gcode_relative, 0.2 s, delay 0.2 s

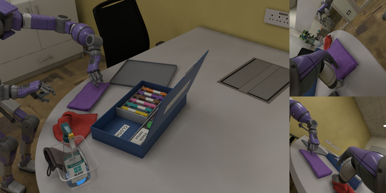R 511 -102 102, 52 37 -77, 62 44 64, 17, tips 15 24 124, 15 69 125, 6 44 74, -10 40 66. L 608 189 25, 34 -2 -94, -1 100 -3, 25, tips 15 -19 124, 15 -75 126, 6 -43 75, -10 -40 66. Base. Camera 1321 -1018 847, -29 78 -56, 95 32 -4

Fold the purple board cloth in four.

T1 G91 G1 X0.0 Y0.0 Z0.0 A0.0 B0.0 C0.0 S17.5
T2 G91 G1 X-0.5 Y0.0 Z-1.1 A0.0 B0.0 C0.0 S25.7
